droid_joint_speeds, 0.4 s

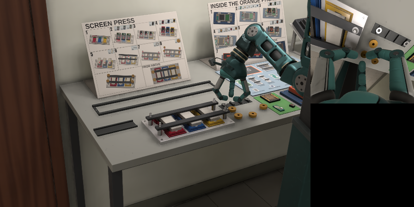R joints -20 -9 120 40 -99 113, 295 152 927, -1 1 -100, 14 -99 -1, 22, tips 0 -20 136, 16 9 136, -16 9 136. Torso joints 802. Base. Camera -949 647 1596, 87 -16 -46, -17 -98 1

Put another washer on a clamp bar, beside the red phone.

[0.64, 0.15, -0.31, 0.00, 0.07, -0.19, 0.84, 0.000, 0.000, 0.000, 0.000, 0.000, 0.000, 0.000, 0.000, 0.000, 0.000, 0.000, 0.000, 0.000]
